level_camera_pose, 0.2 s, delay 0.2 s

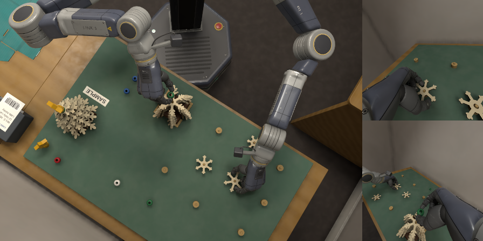R -34 927 190, 41 91 -11, -16 -4 -99, 7, tips 16 31 124, 15 64 126, 6 44 68, -10 41 61, -21 40 55. L 186 1138 -70, -41 90 -11, -16 5 99, 25, tips 15 -19 124, 15 -74 126, 6 -44 74, -10 -40 66, -21 -39 59. Base. Camera 1173, 0 99 12, 100 0 0
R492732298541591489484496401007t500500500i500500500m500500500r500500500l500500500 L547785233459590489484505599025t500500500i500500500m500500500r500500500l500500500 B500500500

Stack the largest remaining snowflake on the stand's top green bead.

R492734297541591489484495401000t500505499i501494499 L547787233459590489484505599025
